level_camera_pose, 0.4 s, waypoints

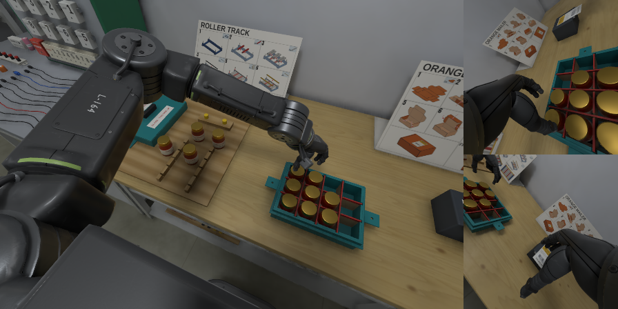R 506 342 41, 0 100 0, 14 0 99, 81, tips 13 -10 103, 18 89 104, 3 90 105, -11 90 102, -24 88 86. L 207 460 324, 0 100 0, -93 0 -36, 59, tips 13 -3 105, 20 -75 105, 5 -75 106, -8 -34 54, -19 -34 47. Base. Head 23 52. Camera 585, 0 79 61, 100 0 0
R626586260500600500514500599081t500500500i500500500m500500500r500500500l500500500 L552615331500600500407500464059t500500500i500500500m500500500r500500500l500500500 B500500500 E500500

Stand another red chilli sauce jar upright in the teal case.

R627586260 L518615359500600500407500463059t500501500r500500501l500501502
